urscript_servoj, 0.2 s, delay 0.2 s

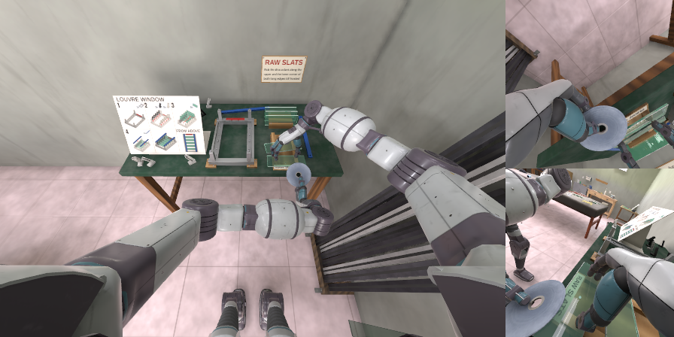R joints 66 34 -68 64 105 -79 -73, 682 -172 50, -21 0 -98, -11 99 2, 88, tips 21 2 153, 34 111 155, 10 110 153. L joints 47 0 -96 82 -21 -82 -85, 559 -246 -7, 99 -6 10, -10 -1 99, 0, tips 28 -45 154, 33 -65 154, 8 -63 152. Torso joints 557. Base. Head 0 54. Camera 112 2 728, 58 0 -81, 0 -100 0
servoj([1.1469, 0.5976, -1.1860, 1.1239, 1.8370, -1.3704, -1.2812]) # right
rq_move(66) # right
set_thumb([0.021, 0.002, 0.153]) # right
set_index([0.034, 0.111, 0.155]) # right
set_middle([0.010, 0.110, 0.153]) # right
servoj([0.8202, -0.0074, -1.6680, 1.4226, -0.3693, -1.4398, -1.4757]) # left
rq_move(255) # left
set_thumb([0.028, -0.045, 0.154]) # left
set_index([0.033, -0.065, 0.154]) # left
set_middle([0.008, -0.063, 0.152]) # left
set_torso([0.557])
set_base([0.000, 0.000, 0.0000])
set_head([0.0015, 0.9508])

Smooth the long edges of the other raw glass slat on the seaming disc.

servoj([1.1306, 0.5858, -1.1804, 1.0842, 1.8555, -1.3747, -1.3147]) # right
rq_move(72) # right
set_thumb([0.022, 0.005, 0.154]) # right
set_index([0.034, 0.110, 0.155]) # right
set_middle([0.009, 0.111, 0.154]) # right
servoj([0.7946, -0.0013, -1.7492, 1.4452, -0.5183, -1.5114, -1.3971]) # left
set_thumb([0.025, -0.075, 0.141]) # left
set_index([0.031, -0.052, 0.148]) # left
set_middle([0.007, -0.054, 0.148]) # left
set_torso([0.556])
set_base([0.000, 0.000, 0.0001])
